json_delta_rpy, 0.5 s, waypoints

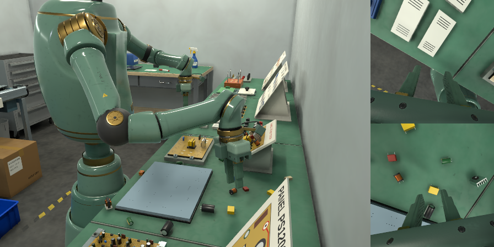R 470 -412 887, 11 -12 -99, 37 -92 15, 32. L 372 289 907, 1 0 -100, 0 -100 0, 44. Base. Camera 297 -1138 1306, 5 95 -32, 100 -5 0

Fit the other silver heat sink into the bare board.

{"right": {"position": {"x": 22.9, "y": -96.6, "z": 0.9}, "rotation": {"roll": 8.4, "pitch": -6.0, "yaw": -56.3}}}
